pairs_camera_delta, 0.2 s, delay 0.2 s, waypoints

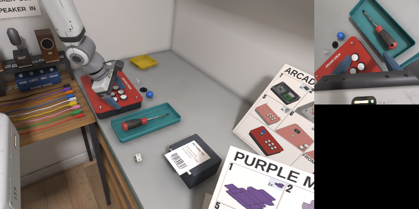R -142 -32 736, 36 57 74, -9 81 -58, 86. Base. Camera 554, 6 -77 -63

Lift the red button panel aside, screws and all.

position x=-15 y=-23 z=+20 rotation rx=+1.2 ry=+4.7 rz=+16.0 | base forward=+1 left=+0 turn_left=+0.0
